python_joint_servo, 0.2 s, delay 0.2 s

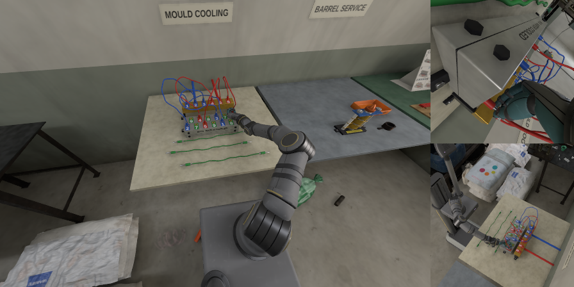R joints 45 71 45 79 -69 -32 -75, 723 -72 97, 96 -27 -11, 27 96 1, 0, tips 11 34 105, 20 47 105, 5 44 105. Torso joints 560. Base. Head -9 52. Camera 9 147 676, 62 -9 -78, -15 -99 0
arm.servo_j([0.777, 1.233, 0.782, 1.370, -1.200, -0.555, -1.307])
arm.gripper.move(0.000)
arm.move_thumb(0.011, 0.034, 0.105)
arm.move_index(0.020, 0.047, 0.105)
arm.move_middle(0.005, 0.044, 0.105)
torso.move(0.560)
base.move(0.000, 0.000, 0.000)
head.move(-0.149, 0.899)

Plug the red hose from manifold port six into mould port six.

arm.servo_j([0.771, 1.234, 0.776, 1.367, -1.204, -0.536, -1.294])
arm.move_thumb(0.019, 0.075, 0.079)
arm.move_index(0.016, 0.028, 0.096)
arm.move_middle(0.003, 0.026, 0.094)
torso.move(0.558)
